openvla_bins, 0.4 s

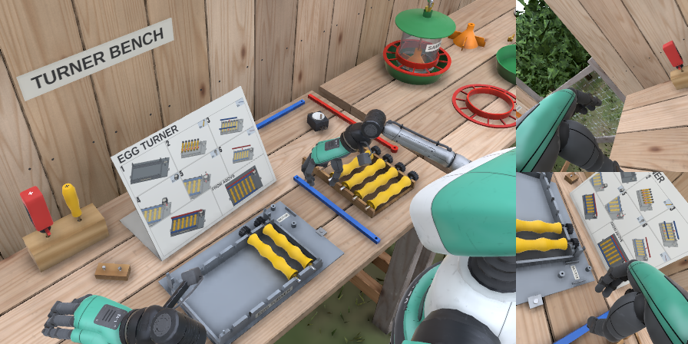R 170 23 1420, -1 71 70, -99 -10 9, 37, tips 15 21 125, 24 72 126, 7 73 126, -10 40 65, -22 39 60. L -272 261 879, -42 55 73, 84 54 8, 96, tips 15 12 123, 21 -106 124, 4 -106 125, -13 -107 122, -28 -104 102. Base. Camera 1123, 1 -72 -70

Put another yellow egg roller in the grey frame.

173 91 176 126 180 177 98 128 128 128 128 128 128 128 128 128 128 128 128 128 128 128 128 128 128 128 128 128 255 128 128 128 128 128 128 128 128 128 128 128 128 128 128 128 128 128 128
